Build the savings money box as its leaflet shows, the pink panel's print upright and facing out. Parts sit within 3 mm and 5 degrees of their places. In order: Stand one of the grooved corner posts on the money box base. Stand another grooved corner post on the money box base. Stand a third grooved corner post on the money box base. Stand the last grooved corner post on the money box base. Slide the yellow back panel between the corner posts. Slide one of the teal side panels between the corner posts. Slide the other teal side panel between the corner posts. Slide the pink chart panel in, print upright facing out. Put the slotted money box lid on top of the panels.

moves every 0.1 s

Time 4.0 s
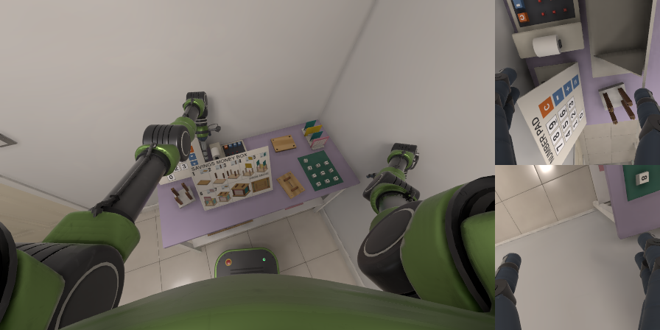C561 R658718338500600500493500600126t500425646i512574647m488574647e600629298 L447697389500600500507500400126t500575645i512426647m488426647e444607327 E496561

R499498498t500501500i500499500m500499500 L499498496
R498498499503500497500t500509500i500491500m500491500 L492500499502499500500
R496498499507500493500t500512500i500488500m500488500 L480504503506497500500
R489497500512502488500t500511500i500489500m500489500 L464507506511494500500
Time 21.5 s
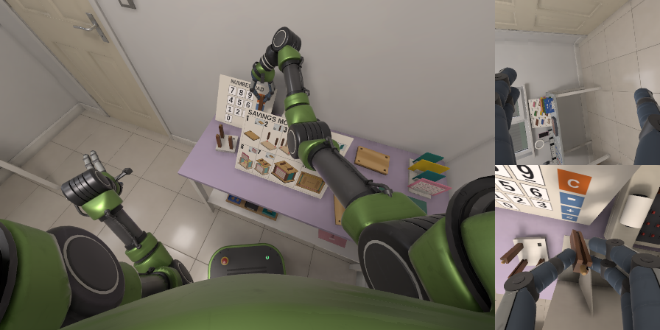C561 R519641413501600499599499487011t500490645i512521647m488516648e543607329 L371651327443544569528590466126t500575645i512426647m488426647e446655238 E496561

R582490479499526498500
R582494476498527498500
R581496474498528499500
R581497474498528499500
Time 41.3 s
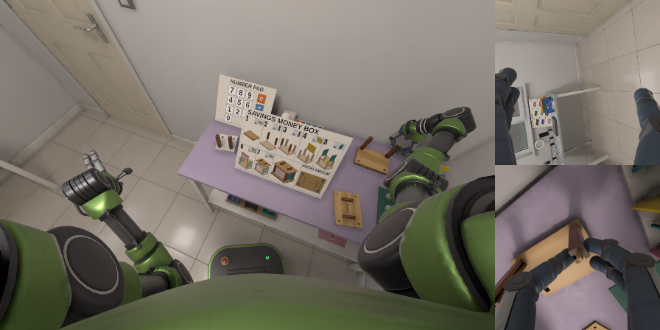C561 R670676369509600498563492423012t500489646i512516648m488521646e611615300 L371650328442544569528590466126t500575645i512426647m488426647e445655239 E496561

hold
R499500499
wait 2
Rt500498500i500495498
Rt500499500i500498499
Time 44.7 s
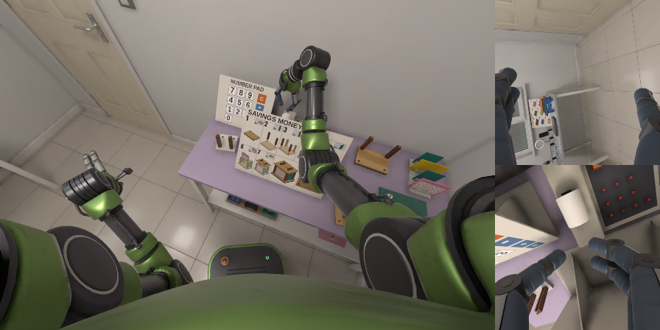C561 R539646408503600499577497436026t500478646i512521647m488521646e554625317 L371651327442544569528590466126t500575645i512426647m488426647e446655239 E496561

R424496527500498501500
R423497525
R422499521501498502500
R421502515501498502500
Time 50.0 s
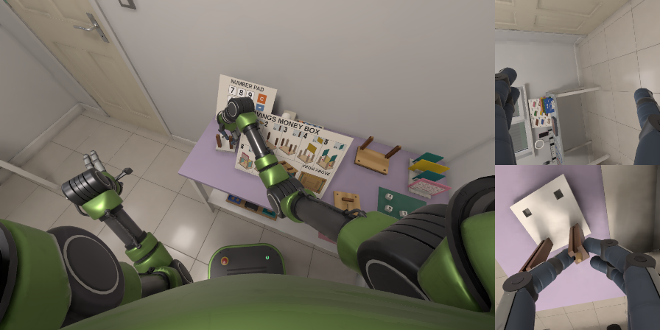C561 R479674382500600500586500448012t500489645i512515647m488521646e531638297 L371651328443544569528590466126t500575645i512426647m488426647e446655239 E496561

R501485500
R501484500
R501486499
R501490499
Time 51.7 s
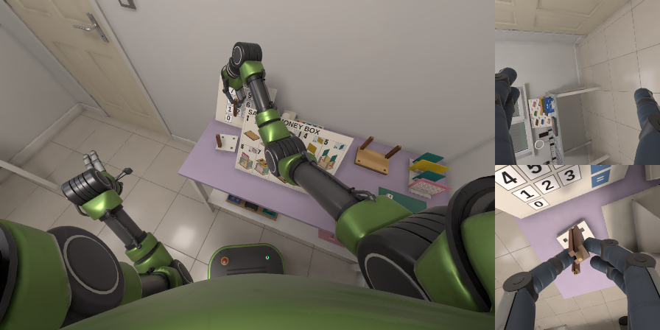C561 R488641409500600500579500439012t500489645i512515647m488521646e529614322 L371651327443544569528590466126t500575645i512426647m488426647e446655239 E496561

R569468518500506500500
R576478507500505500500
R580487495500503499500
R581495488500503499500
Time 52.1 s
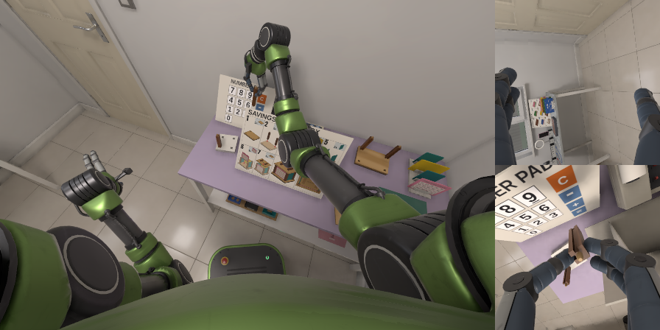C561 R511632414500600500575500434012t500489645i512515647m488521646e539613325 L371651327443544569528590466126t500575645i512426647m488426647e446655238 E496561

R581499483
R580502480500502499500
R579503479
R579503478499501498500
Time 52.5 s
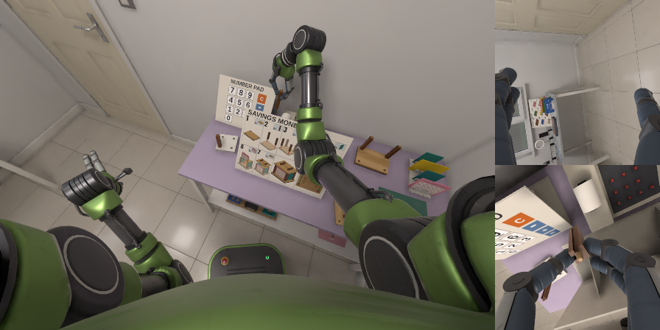C561 R536632408501600500574499432012t500489645i512515647m488521646e552620321 L371651327443544569528590466126t500575645i512426647m488426647e446655239 E496561

R579504478
R579505477499501498500
R579507477
R579508476
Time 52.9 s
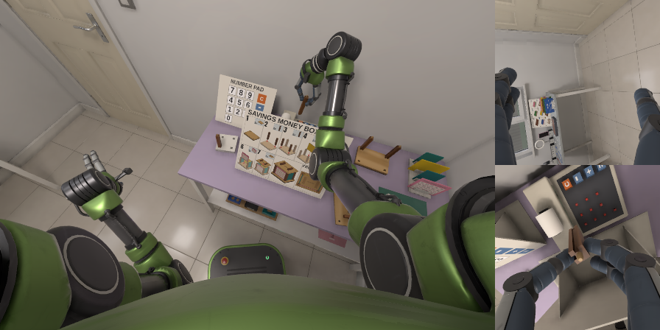C561 R562634401503600500573498432012t500489645i512515647m488521646e564624317 L371651327443544569528590466126t500575645i512426647m488426647e446655239 E496561

R578509476500501499500
R577511475499501498500
R576513474
R576514473499501498500
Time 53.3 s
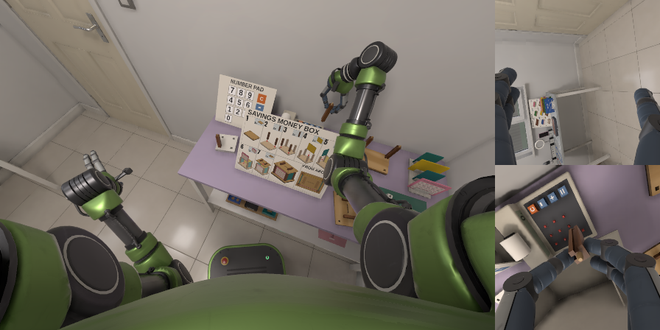C561 R587638394504600499572497431012t500489645i512515647m488521646e575627312 L371650327443544569528590466126t500575645i512426647m488426647e445655239 E496561

R575516472
R575517471500502498500
R574518471
R573520470500502498500
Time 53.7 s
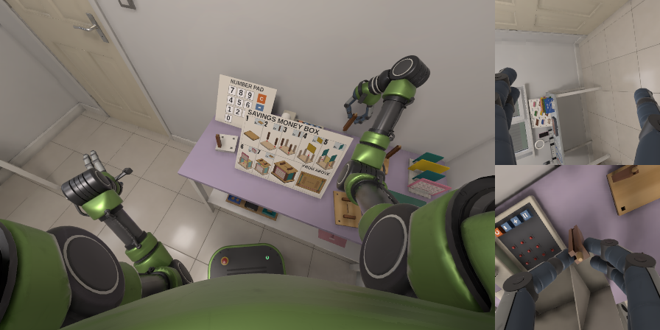C561 R612644385505600499571495430012t500489645i512515647m488521646e585628306 L371650328443544569528590466126t500575645i512426647m488426647e445655239 E496561

R572521470500502499500
R571522468500503499500
R569525465500503499500
R566528462500503498500
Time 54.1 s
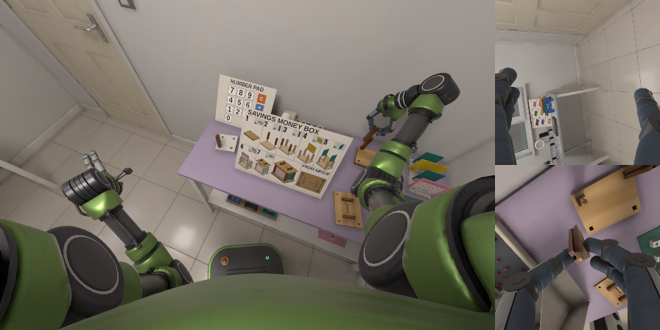C561 R635651375506600499569495428012t500489645i512515647m488521646e595628300 L371650328442544569528590466126t500575645i512426647m488426647e445655239 E496561

R560532458499503498500
R555534456499504498500
R546534457500504499500
R537533460500504499500
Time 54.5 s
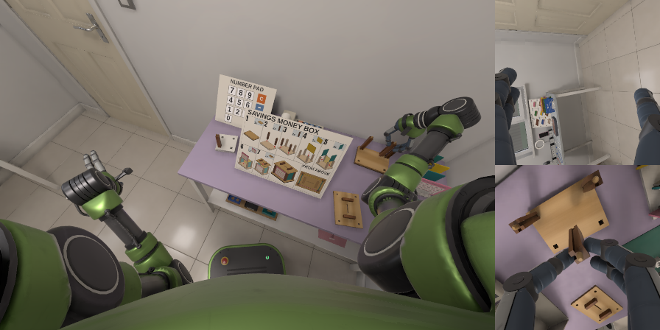C561 R654662362507600498566493425012t500489645i512515647m488521646e601629293 L371650328442544569528590466126t500575645i512426647m488426647e445655239 E496561

R526528466500504499500
R518522473
R510513482500503499500
hold
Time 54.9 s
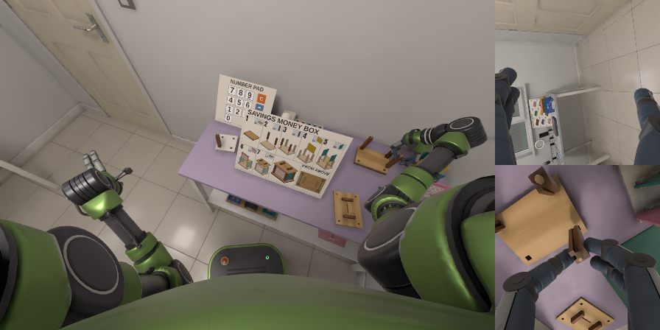C561 R662670352508600497563493423012t500489645i512515647m488521646e602631288 L371650328442544569528590466126t500575645i512426647m488426647e445655239 E496561

hold
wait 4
R498498499
hold
hold
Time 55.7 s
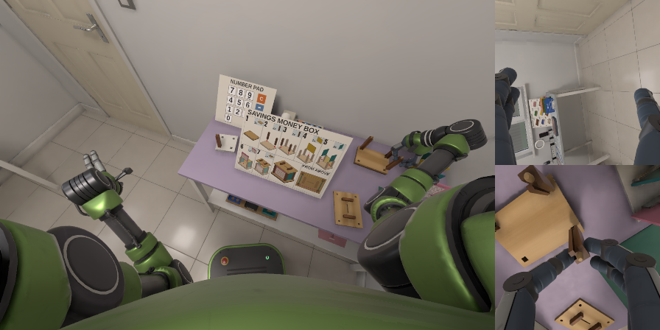C561 R662671352508600497562493422012t500489645i512515647m488521646e602632287 L371650328442544569528590466126t500575645i512426647m488426647e445655239 E496561

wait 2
R499500499
R499501499
R499502499
R499503499
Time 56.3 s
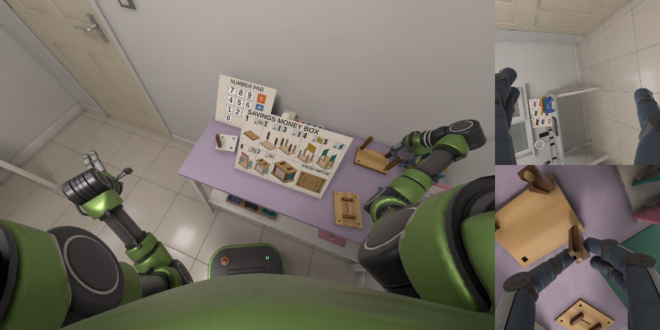C561 R662671352508600497563493422012t500489645i512515647m488521646e602632287 L371650328442544569528590466126t500575645i512426647m488426647e445655239 E496561

R499504499
R499505499
R499505499
R499506499
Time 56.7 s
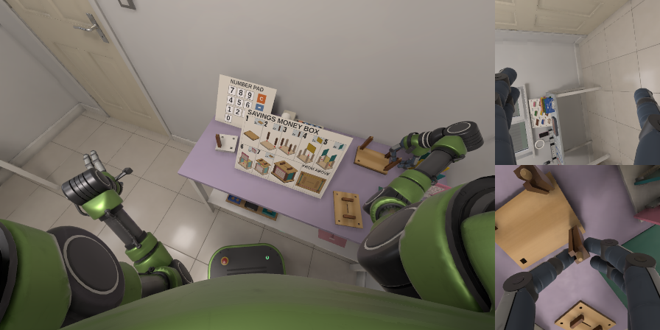C561 R662673352508600497562493422012t500489645i512515647m488521646e602632287 L371650328442544569528590466126t500575645i512426647m488426647e445655239 E496561

R499506499
R499506499
R499505499
hold
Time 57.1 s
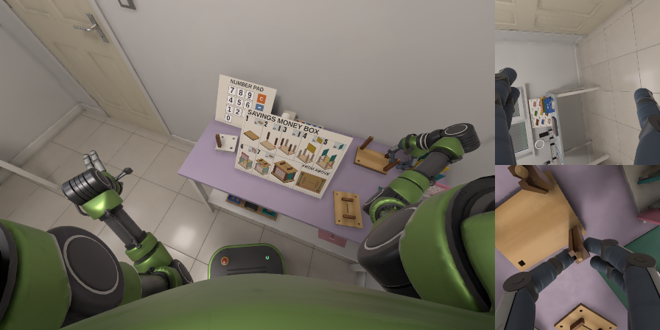C561 R662676352508600497563493422012t500489645i512515647m488521646e601633286 L371650328442544569528590466126t500575645i512426647m488426647e445655239 E496561

hold
hold
Rt500499500i500496499
Rt500499500i500499500
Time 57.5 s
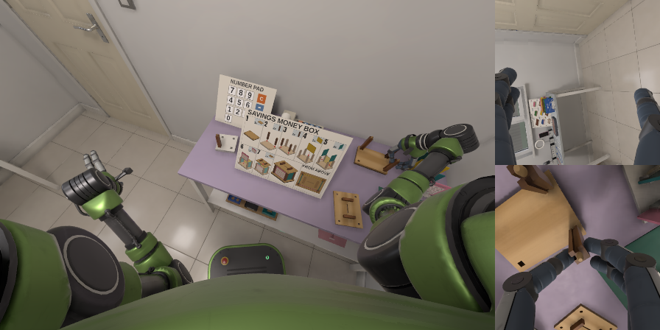C561 R662676352508600497563493422013t500488645i512515647m488521646e601633286 L371650328442544569528590466126t500575645i512426647m488426647e445655239 E496561

Rt500499500i500502500m500502500
R499498499t500498500i500503500m500503500
R500488499t500497500i500504500m500505500
R499475499t500491500i500505500m500505500
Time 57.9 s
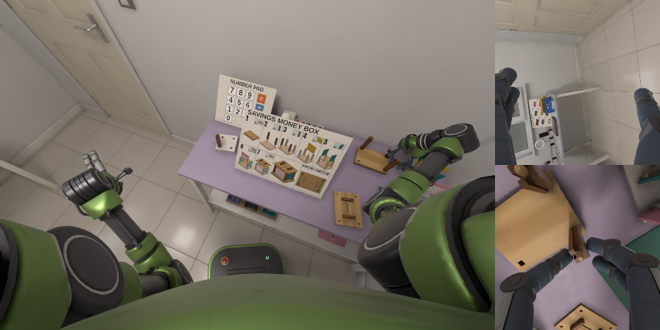C561 R662675352508600497563493422019t500486645i512519647m488525646e601633286 L371650328442544569528590466126t500575645i512426647m488426647e445655239 E496561

R493460502501499500500i500504499m500502500
R483450506502498499500i500502499m500498500
R466448514506495495500m500495500
R450452521510493492500t500499500m500495500
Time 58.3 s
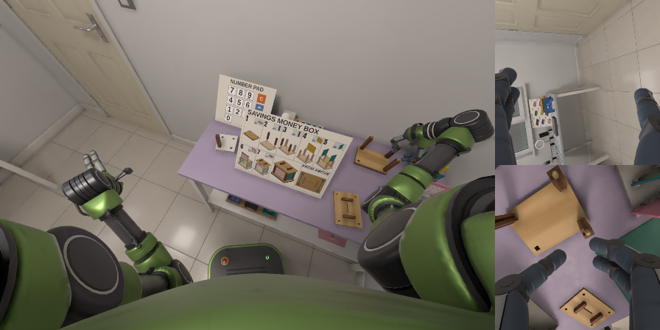C561 R656660355511599501565494424027t500479645i512521647m488524646e601632288 L371650328442544569528590466126t500575645i512426647m488426647e445655239 E496561

R436463527511490492500
R428473530509488494500
R425483532506487497500
R424488533504487500500
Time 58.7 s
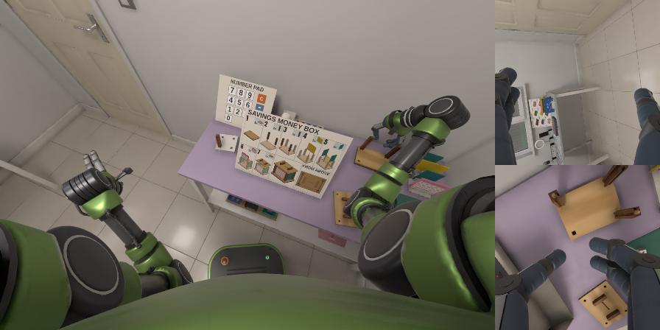C561 R634651365517598513574496432026t500478645i512521647m488521646e590638289 L371651328442544569528590466126t500575645i512426647m488426647e445655239 E496561

R424491533503487501500
R424492534502486502500
R424492534501486502500
R424492533500486503500
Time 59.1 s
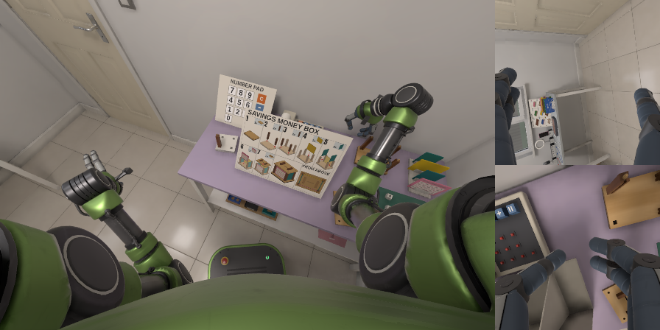C561 R609649376513598517583498445026t500478645i512521647m488521646e581639293 L371650328442544569528590466126t500575645i512426647m488426647e445655239 E496561

R423492532498487504500
R423493532497487504500
R423494532495487504500
R423495531494487504500
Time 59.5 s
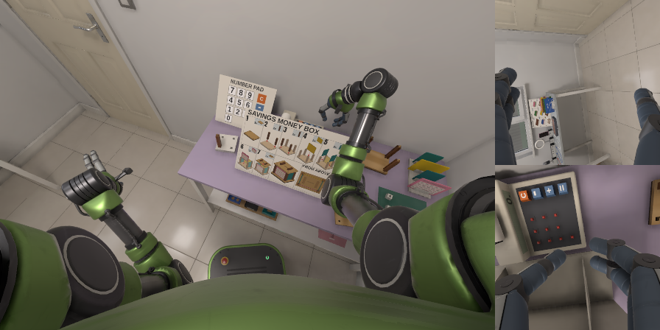C561 R584647387507599514590500457026t500478645i512521647m488521646e573637300 L371651328442544569528590466126t500575645i512426647m488426647e445655239 E496561

R422495530492488504500
R421495529491488503500
R421496529490488503500
R421496528491488502500
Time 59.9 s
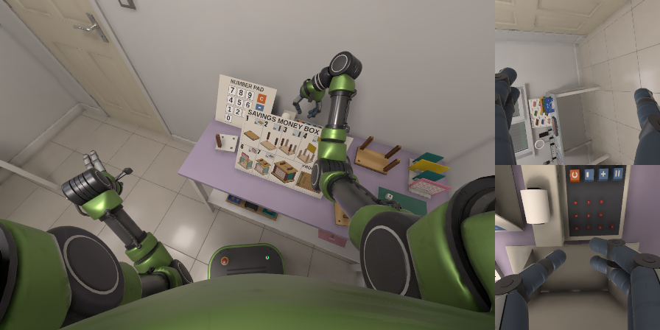C561 R558646397502600504595499470026t500478645i512521647m488521646e564630311 L371651328442544569528590466126t500575645i512426647m488426647e445655239 E496561

R421497527494489502500
R421497526497489501500
R421498525499490501500
R420499524500490501500
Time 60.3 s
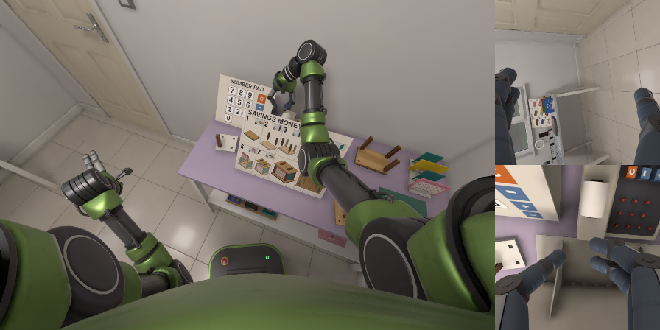C561 R533645406501600499598499482026t500478645i512521647m488521646e553621321 L371651327442544569528590466126t500575645i512426647m488426647e446655239 E496561

R419501520500489502500
R418504514500489502500
R419508506501488501500
R419513498501488501500
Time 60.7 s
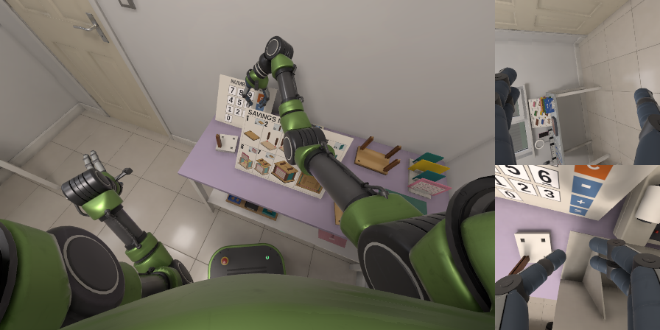C561 R506647410500600499600500495026t500478645i512521647m488521646e541611327 L371651327442544569528590466126t500575645i512426647m488426647e446655238 E496561

R423519486501487501500
R427524475500487501500
R433528465500487500500
R438531459501488500500
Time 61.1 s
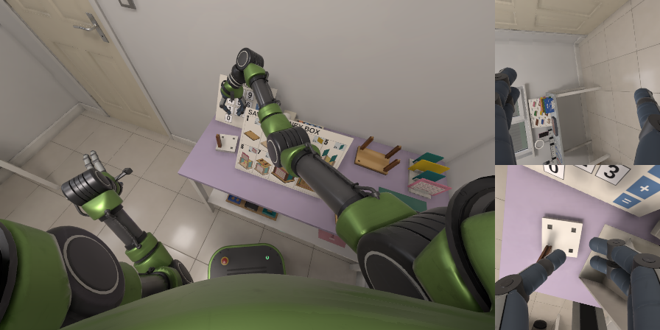C561 R482655403500600499600500509026t500478645i512521647m488521646e529609325 L371651327442544569528590466126t500575645i512426647m488426647e446655239 E496561

R446529457501489500500
R454527459500490501500
R465520465500492501500
R474515471500493501500
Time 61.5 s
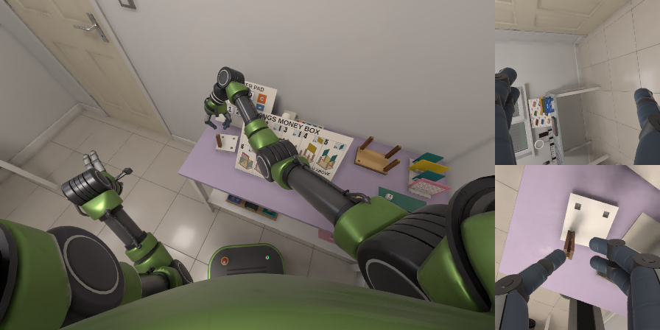C561 R467664391500600500598500520026t500478645i512521647m488521646e522616317 L371651327443544569528590466126t500575645i512426647m488426647e446655239 E496561

R486509481
hold
R499501496
hold
hold
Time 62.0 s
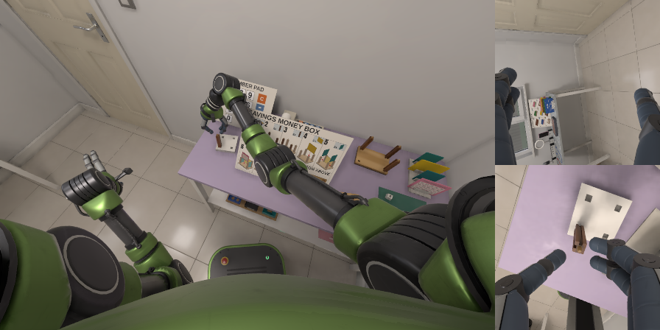C561 R464665387500600500597500523026t500478645i512521647m488521646e521619315 L371651328443544569528590466126t500575645i512426647m488426647e446655239 E496561

hold
hold
hold
R503499499
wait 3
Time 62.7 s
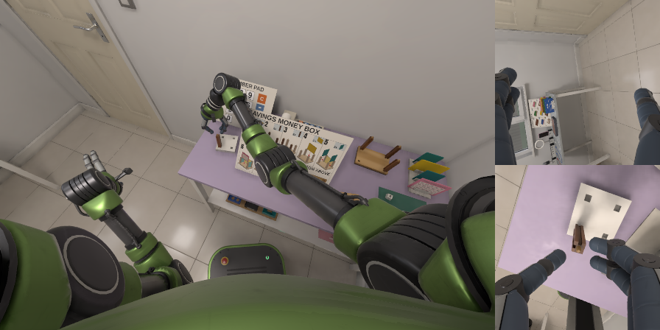C561 R465665387500600500597500523026t500478645i512521647m488521646e521619314 L371651327443544569528590466126t500575645i512426647m488426647e446655239 E496561

hold
R501506499
R501513499
R502520499500501500500
R501521500
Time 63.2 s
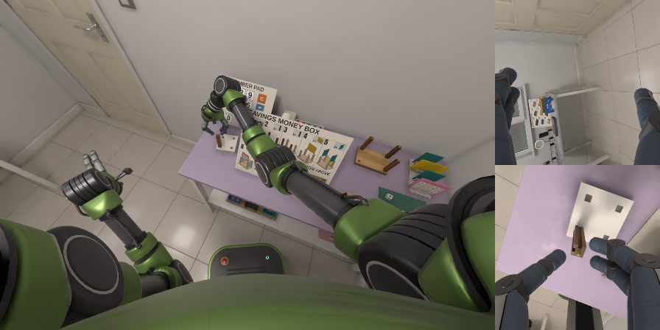C561 R465669387500600500597500523026t500478645i512521647m488521646e521619314 L371651328443544569528590466126t500575645i512426647m488426647e446655239 E496561

R502520499
R501516499
R501510499
hold
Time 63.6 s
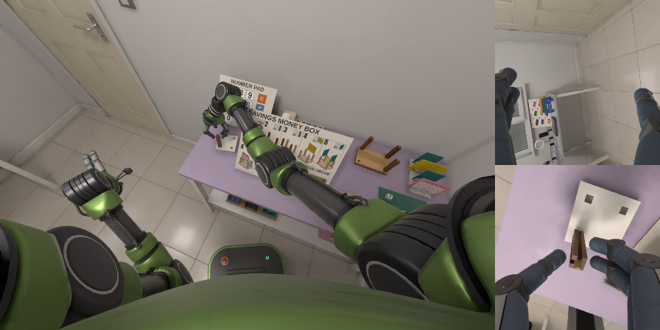C561 R465675387500600500598500522026t500478645i512521647m488521646e521619314 L371651327443544569528590466126t500575645i512426647m488426647e446655239 E496561

hold
R501499499
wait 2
Rt500505501m500496501
hold
Rt500505500m500496500
